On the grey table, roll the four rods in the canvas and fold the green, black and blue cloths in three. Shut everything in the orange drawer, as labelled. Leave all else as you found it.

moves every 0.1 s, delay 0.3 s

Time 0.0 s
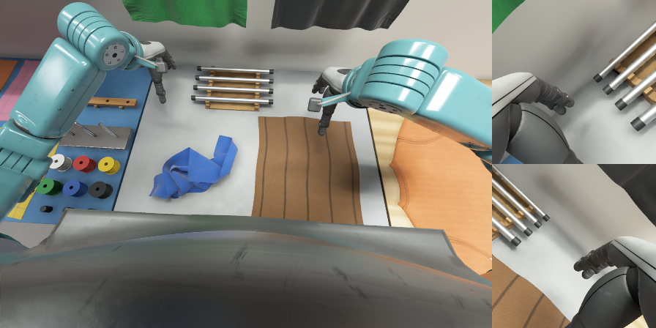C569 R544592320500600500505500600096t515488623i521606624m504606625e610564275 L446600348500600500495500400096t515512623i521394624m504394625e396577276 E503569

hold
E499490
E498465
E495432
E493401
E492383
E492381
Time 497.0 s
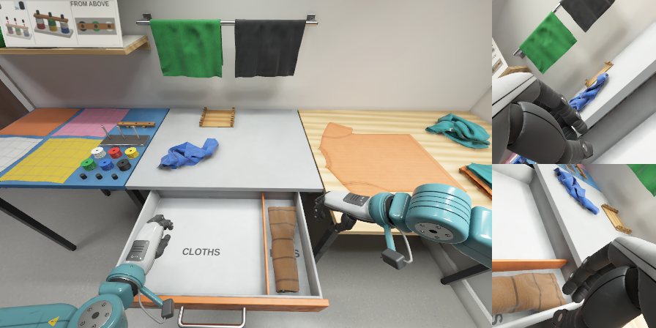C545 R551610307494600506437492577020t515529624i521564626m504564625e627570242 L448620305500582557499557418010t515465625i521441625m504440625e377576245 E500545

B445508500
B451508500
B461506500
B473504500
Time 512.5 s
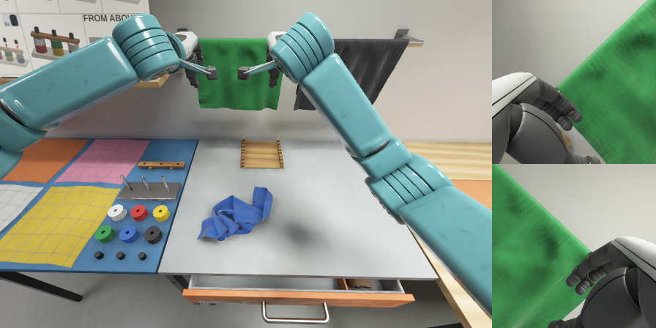C545 R517543376500582558501442582045t515517624i521577626m504577625e567562297 L469544377501582557499557418046t515484624i521423625m504423625e407539294 E500545

R504480504 L504481504
R504481504 L503480504
R504481504 L504481504
R504484505500501499500 L504484506
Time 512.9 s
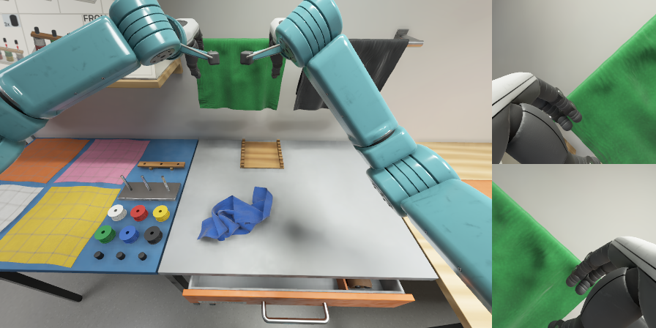C545 R518537378500582557501443582045t515517624i521577626m504577625e566558298 L470537378501582557499557418046t515484624i521423625m504423625e409536295 E500545

R503487508 L503487508
R501491510 L502491510
R501495512 L501494512
R501496513 L500497514
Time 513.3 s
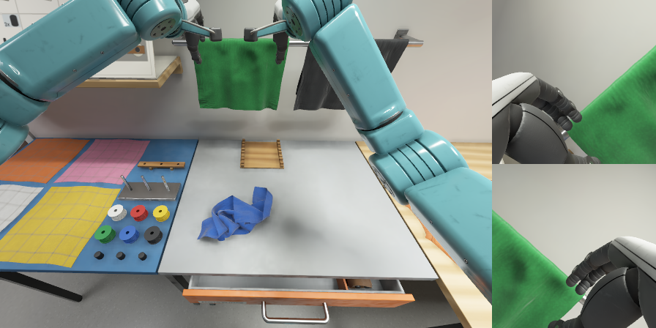C545 R520529380501582557501443582045t515517624i521577626m504577625e565552300 L472529381501582557499557418046t515484624i521423625m504423625e413532296 E500545

R500497514 L500498514
R499497514 L500498514e508494502
R500498514 L500497514
R501498514 L501497514
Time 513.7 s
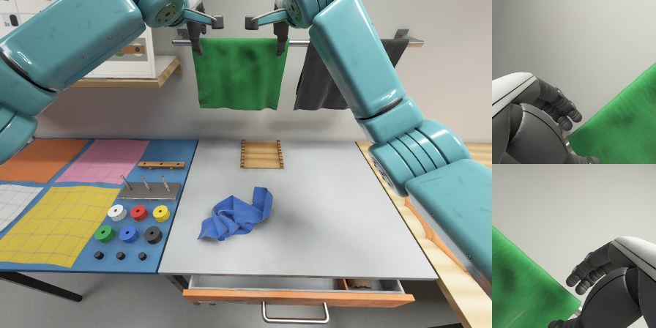C545 R521527385501582557501443582045t515517624i521577626m504577625e563548300 L472527386501582557499557418046t515484624i521423625m504423625e417530298 E500545

R501498513 L501499513
R500499508 L500499508
hold
hold
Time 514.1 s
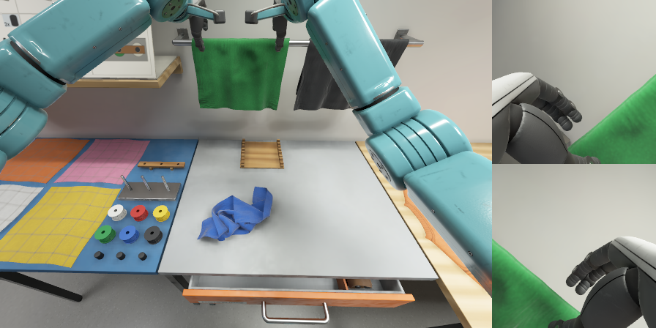C545 R521526391501582557502443582045t515517624i521577626m504577625e561545301 L473526392501582557499557418046t515484624i521423625m504423625e421528298 E500545

R500500500
hold
hold
hold
hold
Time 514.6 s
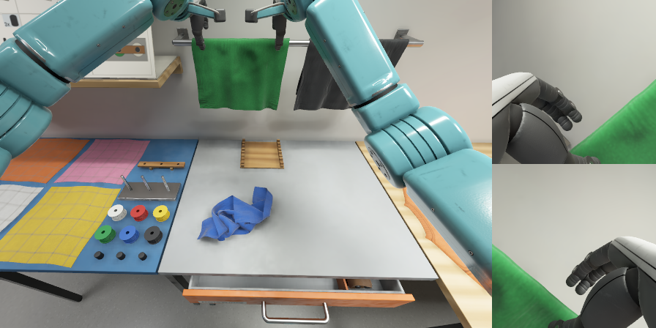C545 R521526393501582557501443582045t515517624i521577626m504577625e560543301 L473526393501582557499557418046t515484624i521423625m504423625e422528299 E500545

hold
R500503502 L500504502
R500507505 L500507505500500501500
R499509506500499500500 L500509506
R500509505 L500510505
R500510503 L500510503
R500511502 L500510502
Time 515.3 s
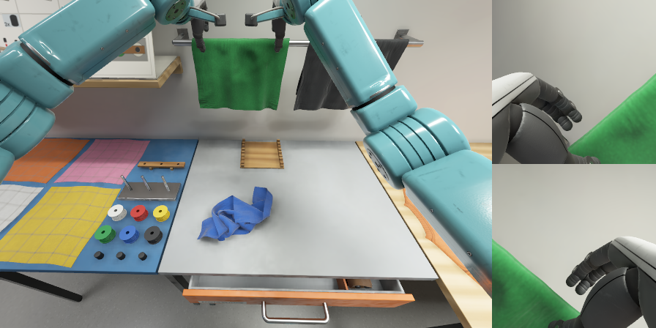C545 R521528394501582557501443582045t515517624i521577626m504577625e560544301 L473528395500582557499557418046t515484624i521423625m504423625e423529299 E500545

R500511501 L500511501
R500510501 L500511501
R500506501 L500506500
R500502500 L500502500
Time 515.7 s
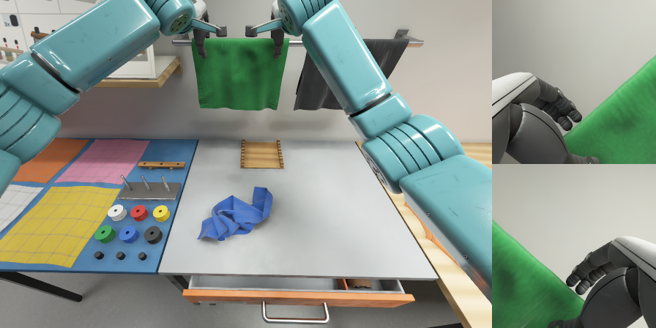C545 R520532395501582557501443582045t515517624i521577626m504577625e560546301 L473532396500582557499557418046t515484624i521423625m504423625e423531299 E500545

hold
hold
hold
hold
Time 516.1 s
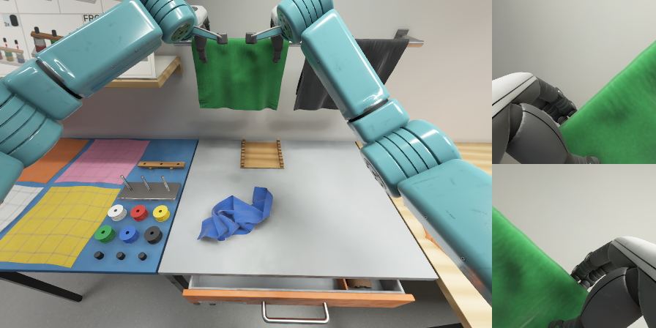C545 R520534395501582557501443582045t515517624i521577626m504577625e560548301 L473535396500582557499557418046t515484624i521423625m504423625e422533299 E500545

R500499499 L500499499
R500499498 L500499498
R500500498
R500500498 L500500499
L500501498
R500500499
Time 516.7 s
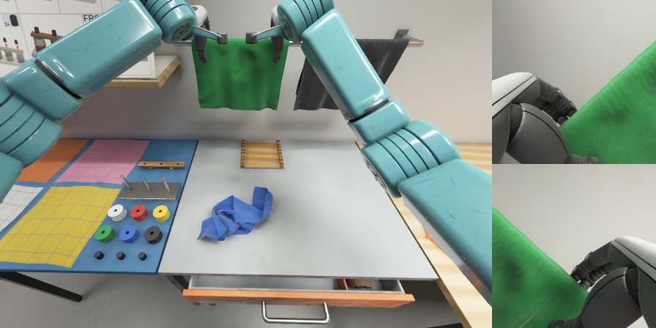C545 R520534395501582557501443582045t515517624i521577626m504577625e560549300 L473534396500582557498557418046t515484624i521423625m504423625e422533299 E500545

R500501498 L499500499
L500500499
R500500499500501500500 L500500498
R500500498 L500500498
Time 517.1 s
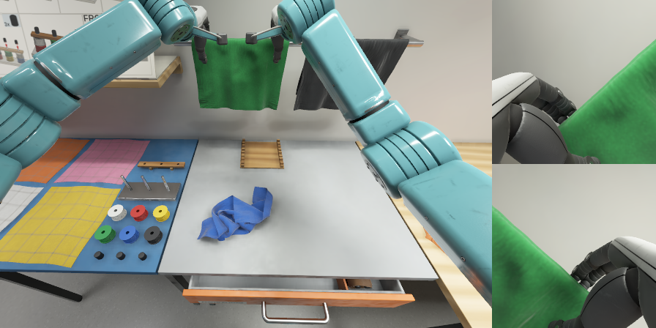C545 R520534394501582557501443582045t515517624i521577626m504577625e561549300 L473534395500582557499557418046t515484624i521423625m504423625e422533299 E500545

hold
R501500499 L501500499
R501500499 L501500498
R500500498
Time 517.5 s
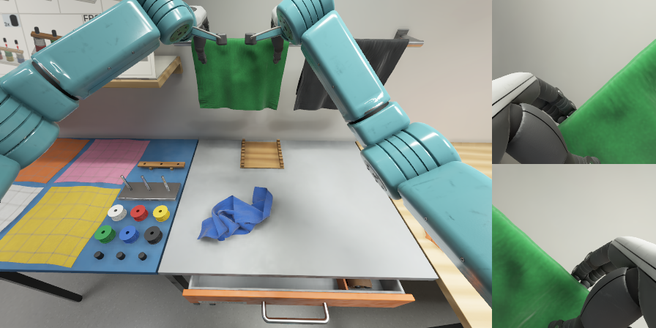C545 R521534393501582558501442582045t515517624i521577626m504577625e561549300 L472534394500582557499557418046t515484624i521423625m504423625e421533299 E500545

L500500498500500499500
R500500499
L500499499
Lm500502500
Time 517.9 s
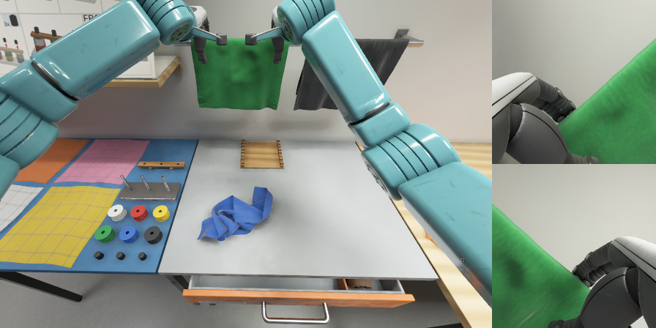C545 R521534393501582557501443582045t515517624i521577626m504577625e561550300 L473534394500582557499557418047t515484624i521422625m504422625e421533299 E500545

Li500502500
L500500500
Lm500503500
Lm500503499
L500500499
Ri501499499
Li500502499
hold
Ri500499500
Li500502500
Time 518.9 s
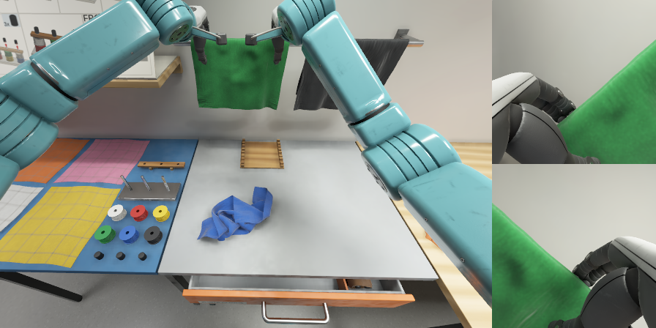C545 R521534393501582557501443582046t515517624i521577625m504578625e561550300 L473534394501582557499557418047t515484624i521422626m504422625e420533299 E500545

hold
Ri499499500
hold
hold
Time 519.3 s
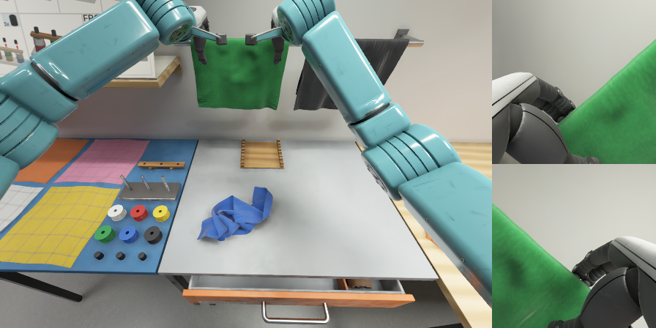C545 R521534393501582557502443582046t515517624i522578625m504578625e561550300 L473535394501582557499557418047t515484624i521422625m504422625e420533299 E500545

hold
R500499500
hold
Lm501503499
R500500498 L500499497i500503500
R499499497500499501500
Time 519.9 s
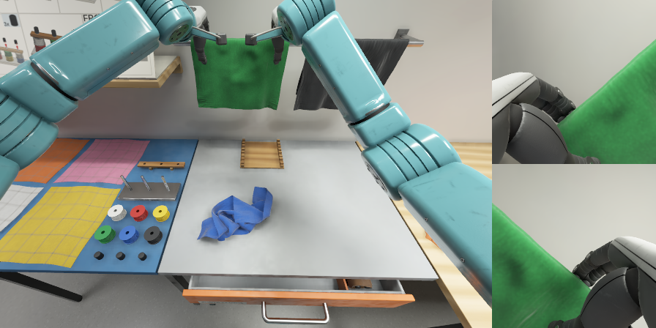C545 R521534393501582557501443582046t515517624i521577625m504578625e561550300 L473534394501582557499557418047t515484624i521422625m504422625e420533299 E500545

R499498498 L500498497
R500497498500500500500 L501496497
R500496498 L501495497m499504499
R500496498 L500495496
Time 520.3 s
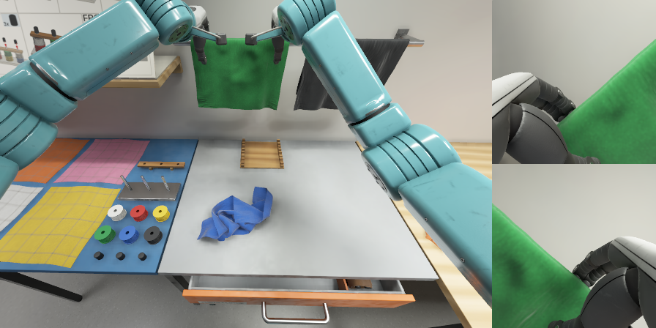C545 R521534392500582557501443582046t515517624i521578625m504578625e561550300 L472534393501582557499557418047t515484624i521422625m505422625e420533299 E500545

R500496498i501499501 L500496496i500504500m499505499
R500497497 L500496497i500505500
R500497497i501499500 L500497497500500501500
R500498498i500498500 L500498497
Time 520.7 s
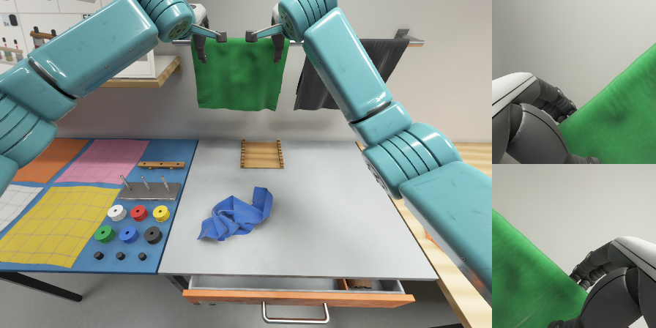C545 R520533392500582557501443582046t515517624i521578625m504578625e561549300 L473533393501582557499557418048t515484624i521421626m504421625e420533299 E500545

R500498498m500498500 L500498497i499505499m501505499
R500498498 L500498497
R500498497i499498499 L500498496i499505499
R500498497 L500499496i500505499
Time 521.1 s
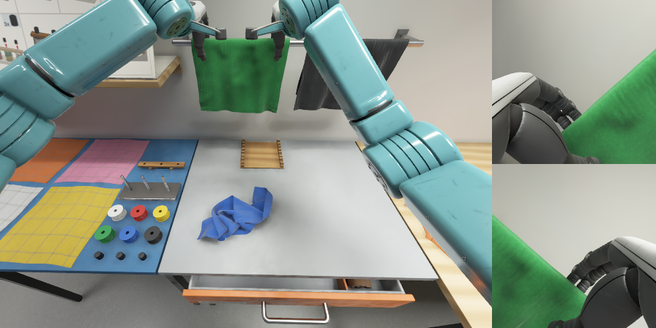C545 R521532392500582557501443582046t515517624i522578626m504578625e561549300 L473532392500582557499557418047t515484624i521422626m504422625e420532299 E500545

R500498497m500498499 L499499497m500504500
R500499497 L499500497
R500499498 Li500502500
R500500498i501500500 L499501498
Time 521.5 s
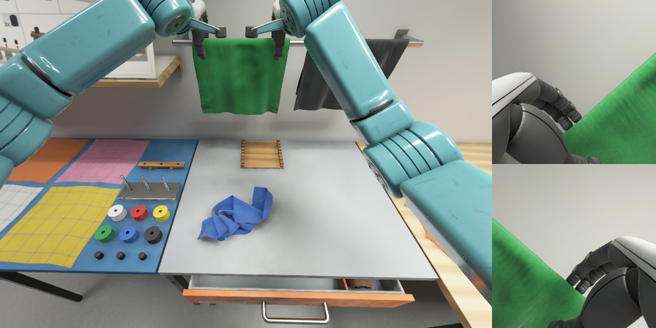C545 R520531391500582557501443582046t515517624i521577625m504578626e561549300 L473531391501582558498558418045t515484624i520424625m505424625e420532299 E500545

R500500498 L499501497i500500501m499502500
R500500497i500501500m500501500 L500501497i500499500
R500500497 L500501498i500498500m499501499
R500500498 L499501498i500497500
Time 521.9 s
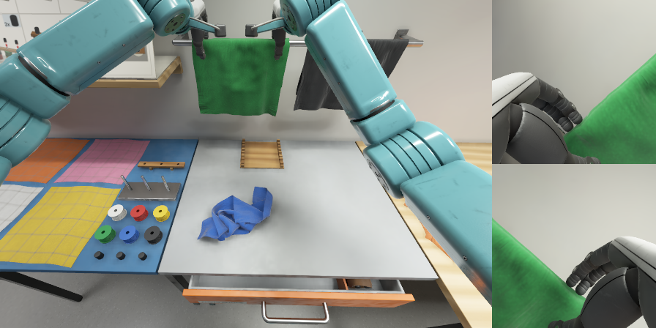C545 R520531389500582557501443582045t515517624i521576625m504576625e562549300 L473530390500582558498558418044t515484624i521426625m505424625e419532298 E500545

R500500498 L499501497
R500500497 L500501497m501499500
R500501497 L500501497
R500501497 Lm501498501
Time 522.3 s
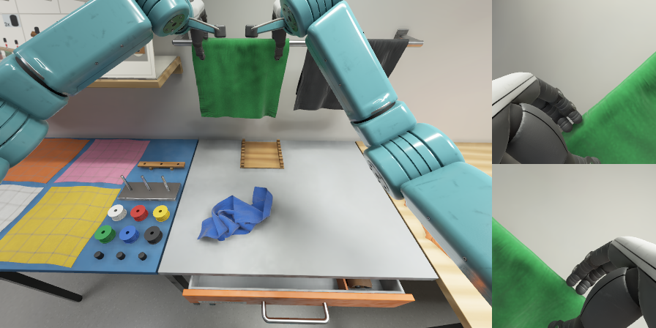C545 R520531388500582557501443582045t515517624i521577625m504577625e562550300 L472530389500582557498557418044t515484624i521424625m503425625e418532298 E500545

R500501498 L500501498
R500501498 L500501497
R500501497 L500501497
R500502497 L500502498
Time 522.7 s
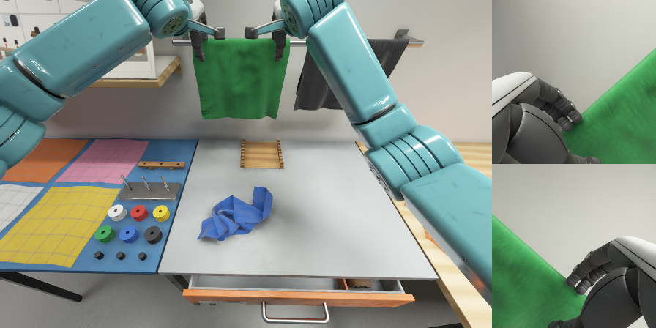C545 R520531387500582557501443582045t515517624i521577625m504577625e562551300 L472531388500582557499557418046t515484624i521423625m504424625e417532298 E500545

R500502498 L500502498
R500502498 L500502498
R500501497 L500501497
R500499497 L500499496
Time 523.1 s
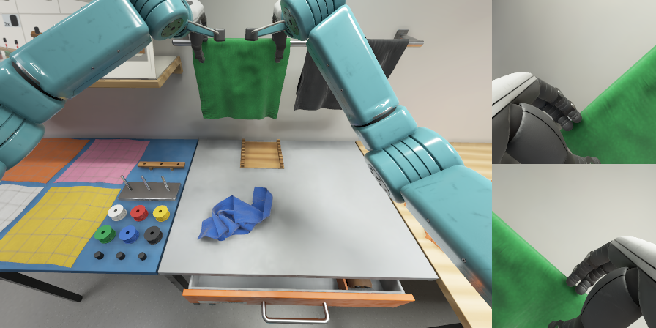C545 R520531386500582557501443582045t515517624i521577625m504577625e563551300 L473531387500582557499557418046t515484624i521423625m504423625e417533298 E500545

R500496497 L500496496
R500493499 L500494498
R500492502 L500492502
R500493504 L500493505
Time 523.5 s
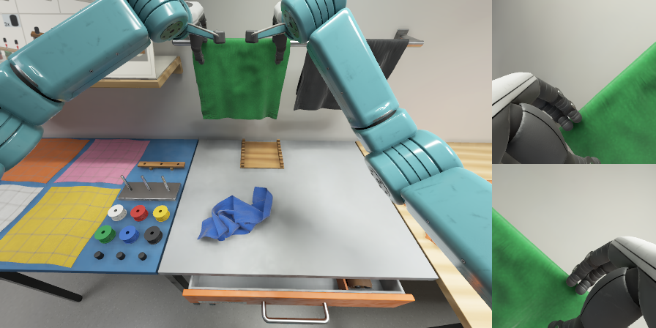C545 R520532385500582557501443582045t515517624i521577625m504577625e563552300 L472532385500582557499557418046t515484624i521423625m504423625e416533298 E500545

R500496503 L500496504
hold
hold
R500500504 L500499504
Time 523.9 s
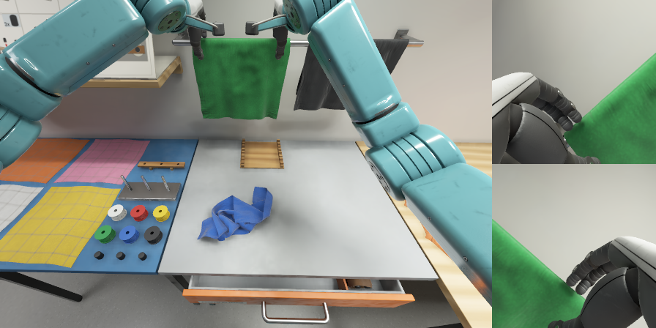C545 R521529385500582557501443582045t515517624i521577625m504577625e563550300 L472529386500582557499557418046t515484624i521423625m504423625e417532298 E500545

R500500508 L500499508
R500500510 L501500510500501499500
R500501510 L501500510
R500501509 L501502510
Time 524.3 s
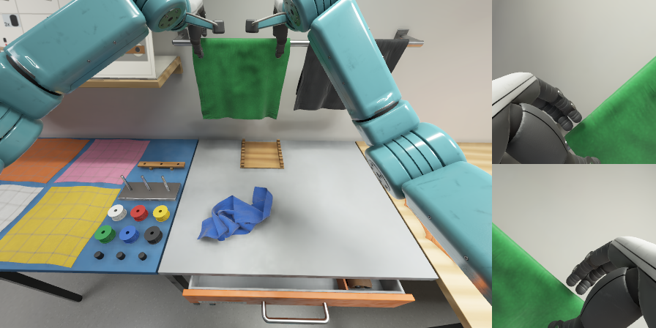C545 R521528386500582557501443582045t515517624i521577625m504577625e562549300 L472528387500582557499557418046t515484624i521423625m504423625e418531298 E500545

R500503509 L500503509
R500505509 L500505509
R500506508 L500506508
R500508505 L500508505
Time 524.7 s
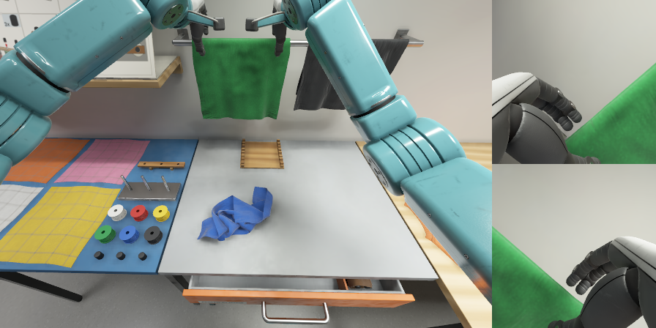C545 R521529390501582557501443582045t515517624i521577625m504577625e561547301 L473529391502582557498557418046t515484624i521423625m504423625e420531299 E500545

R500509502 L500509502
R500510501 L500509501e498502500
R500509500 L500509500
R500506497 L500506497
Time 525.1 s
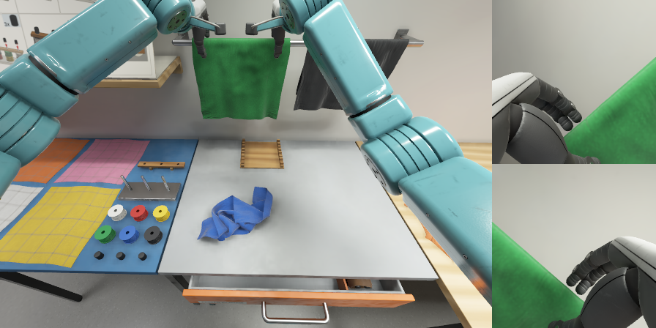C545 R520531394500582557501443582045t515517624i521577625m504577625e560548301 L473531394502582557498557418046t515484624i521423625m504423625e422532299 E500545

R500502495 L500503495
R500499496 L500499496
R500497498 L500497498
R500496499m500499500 L500495499
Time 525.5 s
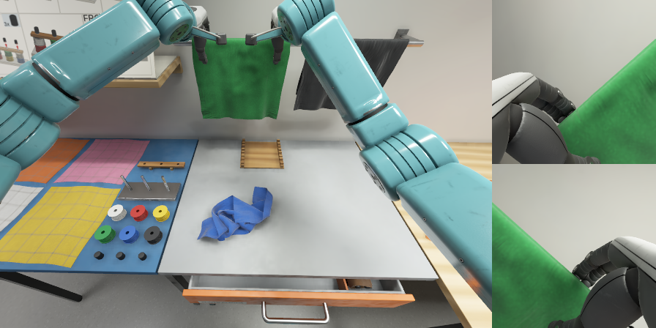C545 R520535393500582557501443582045t515517624i521577625m504577625e560550300 L473535394502582557498557418046t515484624i521423625m504423625e421534299 E500545

R499496498m500499501 L500495498i500502500m499502499
R499496498 L500495498i501503500
R500496498t500503500i500497500m500497500 L500496498t500497500i500504500m500504499
R500496498i500499500m500498499 L500496498i500502500m500502500
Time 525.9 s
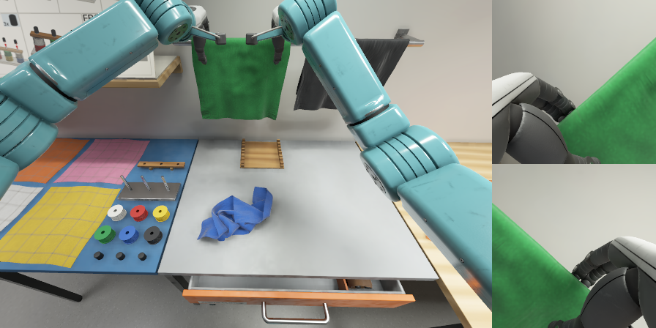C545 R521534392500582557501443582046t515517624i521578625m504578625e561550300 L473534393502582557498557418048t515484624i521421626m504422626e420533299 E500545

R500497498t501507499i500496500m500497499 L500497498t500493499i500504499m500503499
R500498500t500503500i500496500m500494499 L500497499t500496500i500506500m500505500
R500498502t500504500i500495500 L500498501t500496500
R500498502i500495500m500495500 L501499502t500497500i500505500m500505500
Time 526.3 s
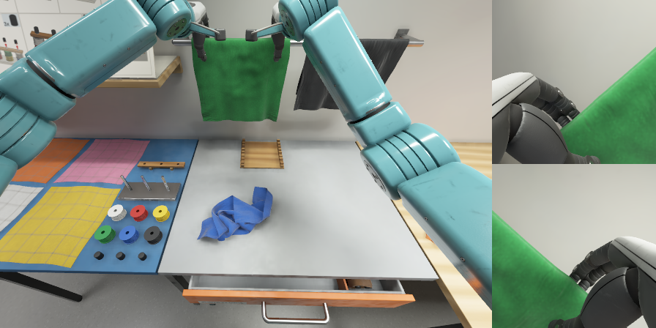C545 R520533392500582557501443582044t515518624i521578625m504578626e561549300 L473532393502582557498557418045t515482624i521422626m504422625e420533299 E500545

R500498502t500503500i500495500m500495500 L501499502t500497500i500507499m500506499
R500498502t500503500i500495500m500495500 L500498502t500497500m500506499
R500498502t500503500i500495500m500494500 L500498502i500506500m500506500
R500498502t500503500i500495500m500494500 L500498502t500497500i500505500m500505500
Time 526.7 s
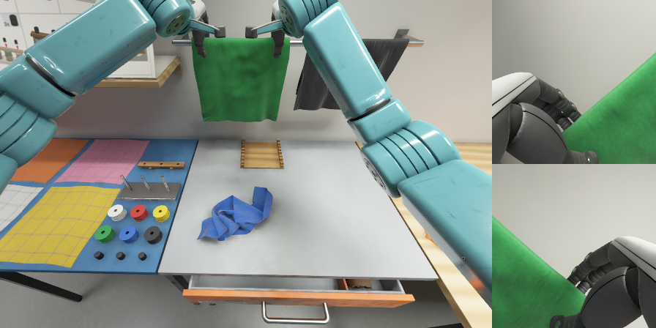C545 R520532393500582557501443582036t515523624i521574625m504574625e560548300 L473531393502582557498557418037t515477624i521426626m504425626e421532299 E500545

R500498502t500504500i500494500m500494500 L500498502t500497500i500505500m500505500
R500498502t500502499i500497499m500498499 L500498502t500497500i500505499m500505499
R500498503t500506499i500495499m500497499 L500498503m500502499
Rt500499500i500498500 Li500502500m500503500
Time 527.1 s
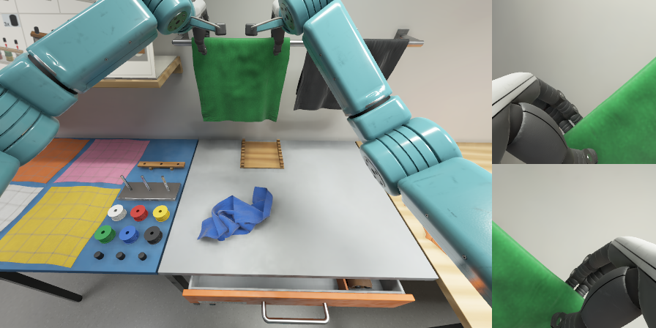C545 R520531394500582557501443582028t515526624i521569626m504569626e559547301 L473531394502582557498557418029t516474624i521431626m504430626e422532299 E500545

Rt500503500i500497500m500497500 Lt500498500i500501500m500501500
Rt500507499i500495499m500496499 Lt500494498i500504499m500502499
Rt501510498i500493498m500496499 Lt499499500i500501500m500501500
Ri500493498m500496499 Lt499500500i500501500m500502500
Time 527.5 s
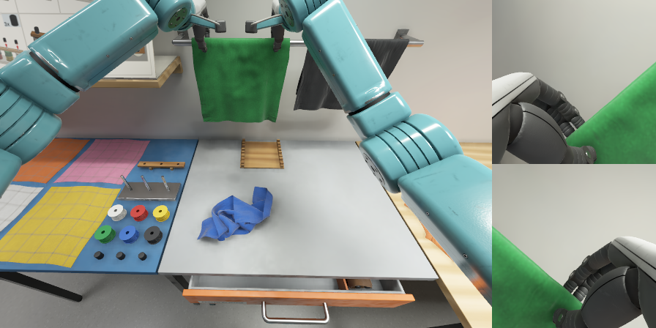C545 R520530395500582557501443582019t515530624i521564625m504565625e559546301 L473530396502582557498557418022t516472624i521435625m504434625e423531299 E500545

Rt501508498i499492498m500495499 Lt499499501i500504500m500504500
Lt500497500m500505500
Rt501509497 Lt500496500i500505500m500505500
Ri500492498m500495498 Lt500496500i500506500m500506500
